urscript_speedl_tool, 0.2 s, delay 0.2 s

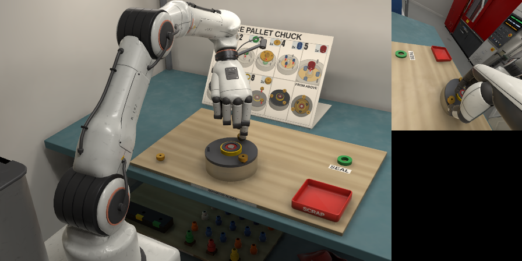R 90 670 1201, 1 100 0, 9 0 -100, 22, tips 22 36 176, 21 97 178, 9 61 105, -14 57 94, -30 56 84. Base. Camera 776, -3 49 87, 100 6 0

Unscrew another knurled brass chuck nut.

speedl(in_tool([0.000, -0.003, -0.001, -0.03, 0.00, 1.87]), a=5)
rq_move(216)
set_thumb([0.000, 0.008, 0.000])
set_index([0.001, -0.008, 0.000])
set_middle([0.000, 0.000, 0.000])
set_ring([0.000, 0.000, 0.000])
set_little([0.000, 0.000, 0.000])
set_base([0.000, 0.000, 0.00])
